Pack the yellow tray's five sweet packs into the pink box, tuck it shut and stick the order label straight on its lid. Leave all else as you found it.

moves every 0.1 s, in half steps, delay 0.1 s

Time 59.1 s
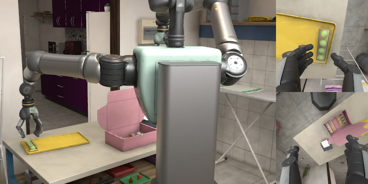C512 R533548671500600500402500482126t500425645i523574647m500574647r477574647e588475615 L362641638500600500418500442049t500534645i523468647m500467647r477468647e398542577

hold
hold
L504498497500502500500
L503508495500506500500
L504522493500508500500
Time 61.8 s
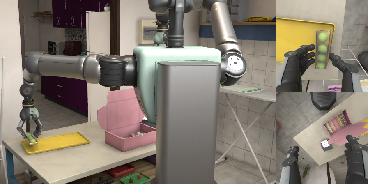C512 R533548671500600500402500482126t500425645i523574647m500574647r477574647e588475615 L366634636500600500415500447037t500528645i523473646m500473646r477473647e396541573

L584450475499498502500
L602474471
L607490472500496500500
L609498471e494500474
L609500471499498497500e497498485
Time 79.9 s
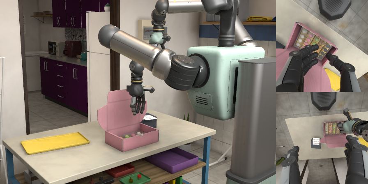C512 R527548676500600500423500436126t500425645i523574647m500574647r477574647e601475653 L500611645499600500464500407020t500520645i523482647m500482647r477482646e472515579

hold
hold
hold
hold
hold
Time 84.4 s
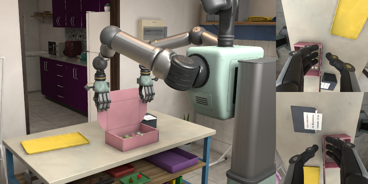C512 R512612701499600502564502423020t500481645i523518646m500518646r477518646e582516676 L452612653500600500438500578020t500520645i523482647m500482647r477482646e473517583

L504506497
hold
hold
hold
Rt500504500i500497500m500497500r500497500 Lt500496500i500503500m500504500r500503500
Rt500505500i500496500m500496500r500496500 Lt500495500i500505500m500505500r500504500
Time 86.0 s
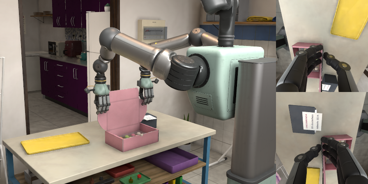C512 R512613701499600502564502423000t500491646i523506646m500509647r477508647e582517676 L452613653500600500438500578001t500511645i523494647m500493647r477493647e473517583

Ri500498499 Lt500489495i500504498m500506498r500502498
Rm500494498r500495498 Lt500490496
R503498499500504500500t500507497i500498500 L505498496500494500500i500505498
R503496499498512499500 L507498495500486500500
R505496496496520498500 L508498493500480500500
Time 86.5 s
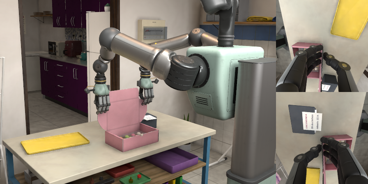C512 R512613701500600501562501422000t500492644i523505645m500509647r477509646e581518676 L453613652500600500435500576000t500509645i523494646m500493647r477493646e473518582

R505498491498528499500 L509498491500474500500
R507498488500532500500 L512498491500468500500
R508498486499534502500 L515498490500464500500
R509498484500536500500 L516498491500464500500
R507498483500538500500 L516498491500464500500i500502499r500505498
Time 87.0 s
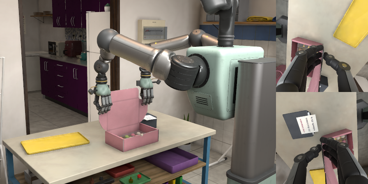C512 R513613699500600500535500406000t500492645i523504645m500508647r477510647e583519678 L455613650500600500415500552000t500509645i523495646m500493647r477491646e470519579

R507498483500538500500 L517498493500464500500
R504498484500538500500 L516498495500464500500
R502498483500538500500 L518498496500462500500
R501498482500536500500 L518498496500462500500
R501498482500536500500e495504497 L518498496500464500500
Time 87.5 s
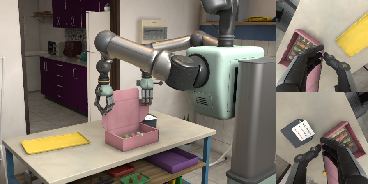C512 R514613696500600500503500400000t500492645i523504645m500508647r477510647e584521680 L458613649500600500403500523000t500510645i523495646m500493647r477492646e468521577

R500498484499536502500e494494494 L519498499500464500500e503502506
R500498484500538500500e492496493 L519498499500462500500e507494508
R498498483500538500500e491504495 L519498499500464500500e507494508
R497498485500536500500e491506495 L518498501500464500500e504502509
R496498486500536500500e490500493 L519498503500464500500e506504510
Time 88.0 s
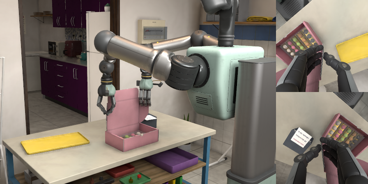C512 R513613692500600500466500406000t500492645i523504645m500508647r477509647e584520679 L462613649500600500401500485000t500510645i523495646m500493647r477493646e469520577

R496498486500536500500e489498492 L519498503500464500500e509498509
R496498486500536500500 L519498503500464500500e509496512
R496498486502536501500 L519498503500464500500e506502510
R496498486503536504500e495500497 L519498503502464501500
R500500484504536505500e501494498 L521500500507464504500i500503499r500502499
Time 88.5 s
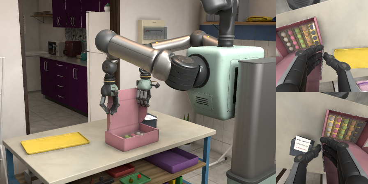C512 R512613689500600501438500421000t500492645i523504645m500508647r477509646e583520679 L465613650500600500411500455000t500510645i523494646m500493647r477493646e469520578

R502502480508534507500e509500505 L523502496511466506500
R506506476512530511500e519508515 L525506491514472508500
R513510473516524516500e528506520 L526510485518478512500
R520514472521516520500e532502520 L528514479523484517500
R522520471524510522500 L529520472528490520500
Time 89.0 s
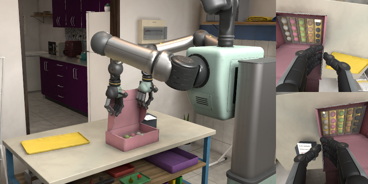C512 R513615683490599513420500440000t500492645i523504645m500508647r477508646e590519683 L470615648490599512426501433000t500510645i523494646m500493647r477493646e464522569

R524524472526506523500 L530524471530496521500
R524526472529502522500 L527528471530500521500e480532466
R522528476529498522500 L523530474527502522500
R519530478527498522500 L521530475527504522500
R519528483524498518500 L517530477523504521500
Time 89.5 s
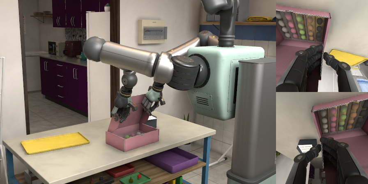C512 R519623675468586539419496442000t500492645i523504645m500508647r477508646e592522685 L477622640469587539427504432000t500510645i523495646m500493647r477492646e459528559

R518528485524496515500 L515530481521504520500
R514524487523496512500 L511526483517504519500
R510518490518496510500 L509520487512504516500
R506510494511498506500 L507512492506504510500
L505506496503502504500
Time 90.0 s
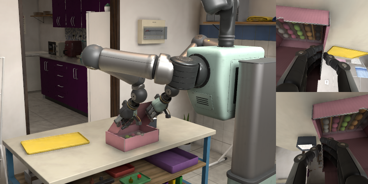C512 R521628673458575551421497439000t500492645i523504645m500508647r477508646e585527682 L479627637459575551424503435000t500509645i523495646m500493647r477492646e458535560

R503500499
hold
hold
L504500497t500495498i500501499m500503499r500502499
L505496496t500501500i500501500m500501500r500501500
L511484483i500499500m500499500r500499500
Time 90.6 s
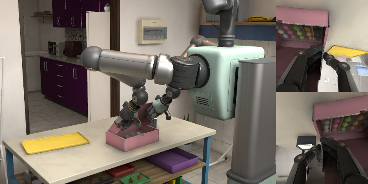C512 R522628673458574552421498438000t500492645i523504645m500508647r477508646e584527681 L479627637458574552424503435000t500510645i523494646m500493647r477492646e458535559

L515470469499500497500e499476486
L503460456500498479500t500500499i500498500m500499500r500499500e484470416
L491462450501498460500t500501500i500498500m500499499r500499499e474490338
L477474455504498443500t500505500i500495500m500497499r500498499e484518304
Rt500507497m500495498r500491497e500500500 L464488466504498434500t500508500i500490500m500492499r500498497
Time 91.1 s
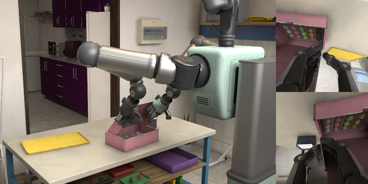C512 R521628672457574552421498438000t500492645i523504645m500508647r477511647e584527681 L480620626479583552428524434004t500512645i523492646m500490647r477480649e455532531

L458494477505498432500t500511500i500488500m500489500r500497497
L463496484505498432500t500512500i500487500m500488500r500491499
L468502492505498432500t500512500i500488500m500488500r500489500
L471506498505498432500t500512500i500488500m500488500r500489501
L477510505504498434500t500512500i500488500m500488500r500489501
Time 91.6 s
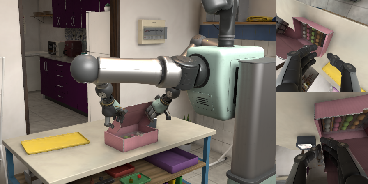C512 R521628672457574552421498438000t500492645i523504645m500508647r477510647e584527681 L471620622531576557459565436037t500528645i523474646m500473647r477471646e458541509

L481514510504498434500t500513500i500488500m500489500r500489500
L486518517505498432500t500513500i500488500m500489500r500488500
L490520522505498432500m500492500r500492500
L495522527504498434500r500497500
L496524528502496433500
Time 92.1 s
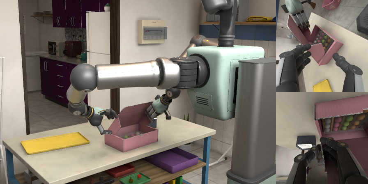C512 R521628672457574552421498438000t500492645i523504645m500508647r477510647e584526681 L467624627566545560502579438065t500542645i523460647m500460647r477458647e455553522

L498524529504496434500
L497524526504498438500m500499500
L498518520503498454500
L502510513503498470500
L503502506501498485500
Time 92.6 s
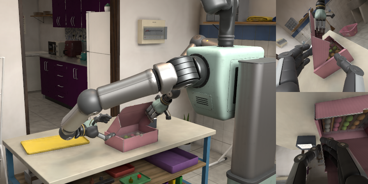C512 R521628672457574552421498438000t500492645i523504645m500508647r477510647e584526681 L465629633578504562543568441068t500543645i523459647m500458647r477458647e460577533

hold
hold
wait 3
L504498502
L505498503
hold
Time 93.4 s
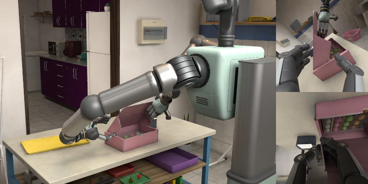C512 R521628672457574552421498438000t500492645i523504645m500508647r477510647e584526681 L466630634578501563546567442068t500543645i523459647m500458647r477458647e460578534

hold
Rt500506498r500491496
L504498500
L516494509500498500500
L529492518501494498500
L536494522501494498500
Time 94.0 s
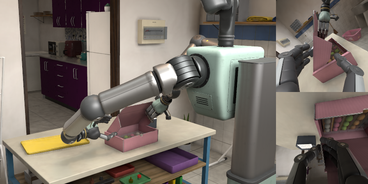C512 R521628672458574552421498438000t500492645i523504645m500508646r477510647e584526681 L468629636577500564548567443068t500543645i523459647m500458647r477458647e461579532

L537496525502496501500
L531498522
L524498518
L515498510
hold
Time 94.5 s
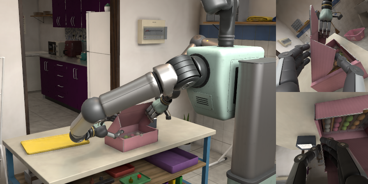C512 R521628672458574552421498438000t500492645i523504645m500508646r477510647e584526681 L475629641576500565549567444068t500543645i523459647m500458647r477458647e461580533

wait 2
Rt500503499m500498499r500495499 Lt500497500i500504500m500503500r500503500
Rt500501500m500499500r500500501 Lt500495500i500505500m500505500r500505500
R504500500t500499500i500501500m500501500r500501500 Li500505500m500505500r500505500
R504500500 Lt500495500i500505500m500505500r500505500
Rt500499500i500502500m500501500r500500499 Lt500495500i500505500m500505500r500505500
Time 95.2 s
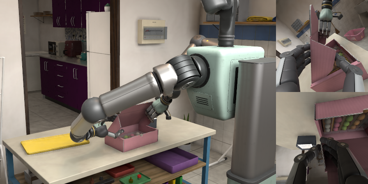C512 R521628672458574552421498438001t500490645i523504645m500510647r477512647e584527681 L475629641576500565549567444059t500539645i523463647m500463647r477463647e461580533

Rt500498499i500502500r500501499 Lt500495500i500501500m500505500r500505500
Rt500494499i500506500m500505499r500505499 Lt500495500i500499500m500501500r500505500
Rt500491500i500510501m500510499r500509499 Lt500498500i500502500m500501500r500501500
Rt500489500i500513501m500511500r500511500 Lt500494498i500505499m500504499r500503499
Rt500488500i500514501m500511500r500511500 Lt500490498i500508499m500507499r500506499
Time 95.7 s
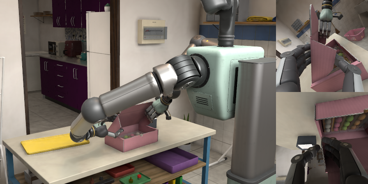C512 R522628672458574552421498439021t500481645i523516646m500520646r477522646e584527681 L475629641576500566549567444053t500535645i523464646m500465647r477465647e461580532

Rt500488500i500514501m500511500r500510500 Lt500490498
R503498499t500487500i500513501m500511500r500510500 Lt500490498i500508499m500508499r500508499
Rt500489500i500511500m500509500r500508500
Ri500507500
Rr500501500 Lr500507499
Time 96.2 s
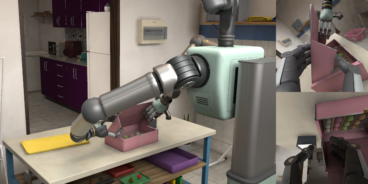C512 R522628672458574552421498439048t500466645i523532646m500532646r477533646e584527681 L475629641575499566549567445051t500534645i523465646m500465647r477466647e462581532

hold
hold
R504496497 L504498500
R512490491
R522480480500498500500
R533462468500492500500e505464491
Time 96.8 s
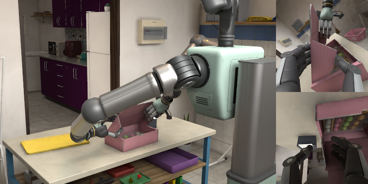C512 R524626670458575551422498438050t500465645i523533646m500533646r477533646e584525681 L475629641575499566549567445051t500534645i523465646m500465647r477466647e462581532

R543444455500486496500e505426478
R544430449501478489500e518412476
R538422448500470484500e546422491
R521424457498462478500e569438508
R501432473498456474500
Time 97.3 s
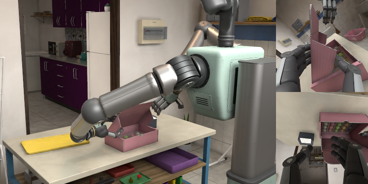C512 R533607657455581539442507419050t500465645i523533646m500533646r477533646e593505678 L475629641575499566549567445051t500534644i523465646m500465647r477466647e462581532

R483440486499452472500
R469450494498452474500e554498522
R462454498497452476500e536506517
R461458501497452476500e516498504
R457458504498450474500
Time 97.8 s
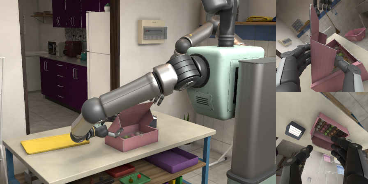C512 R524595656462590521482515403050t500465645i523533646m500533646r477533646e605501681 L475629641575499566549567445051t500534644i523465646m500465647r477466647e462581532

R457464504500452475500
R451472505500452475500
R446482507500452475500
R440498510500452475500
R428516515500452475500
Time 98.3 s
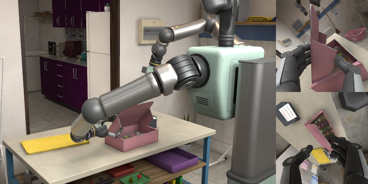C512 R509590657480598507531513406050t500465645i523533646m500533646r477533646e593499674 L475629641575499566549567445051t500534644i523465646m500465647r477466647e462581532

R422528517499454477500e394518435
R421536519498456478500e388528421
R435530515500464484500e402534424
R456518510501476489500
R478508506500486496500
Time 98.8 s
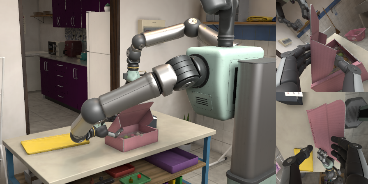C512 R490598661498600502565503424050t500465645i523533646m500533646r477533646e568506655 L475629641575499566549567445051t500534644i523465646m500465647r477466647e462581532

hold
R504498502502500501500
hold
hold
R509506491
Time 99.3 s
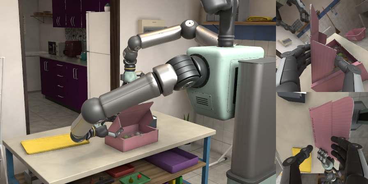C512 R490598661498600503566503425050t500465645i523533646m500533646r477533646e566507653 L475629641575499566549567445051t500534644i523465646m500465647r477466647e462581532

R514514483502500501500
R519518478
R520518477501498503500
R519518478
R518518480502500501500
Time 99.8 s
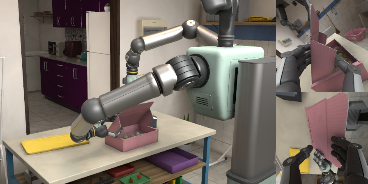C512 R493603656497600504566505425050t500465645i523533646m500533646r477533646e569507657 L475629641575499566549567445051t500534644i523465646m500465647r477466647e462581532

R517516486
R514514487
R513518489m500501501
R513522489r500502501
R513526489i500502501
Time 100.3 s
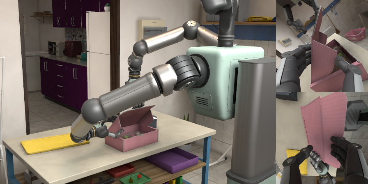C512 R496607653497600504566505425049t500465645i523532646m500532646r477531646e569508659 L475629641575499566549567445051t500535645i523467646m500467647r477466647e462581532

R512530491 Li500504500m500505499
R509532496m500503501r500503501
R507532499500500500500i500503501r500503501
R504534502496500495500m500503501r500503501
R501534503490500493500r500503501
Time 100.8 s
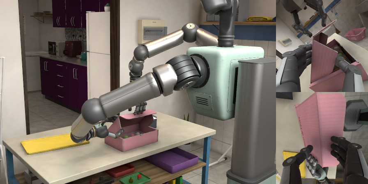C512 R497615652499600501566501425050t500465645i523533647m500533647r477532646e568513660 L475629642575499566549568445051t500536645i523468646m500467646r477466647e462581532

R498534504492500493500r500504501
R498530508
R497524510
R496520511r500501500
R494518511i500499500m500499500r500499500
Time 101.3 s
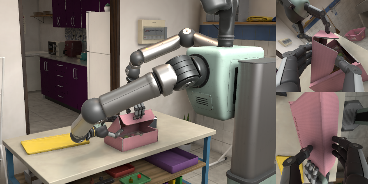C512 R495621654502600498566497425053t500465645i523536647m500536647r477536647e565518659 L475629642575499566549568445051t500535645i523468647m500467646r477466647e462581532

R493516512i500498500
R493512512m500498500r500498500
R494510511i500497499r500497499
R499506506i500496499m500497499
Rm500496499r500497499
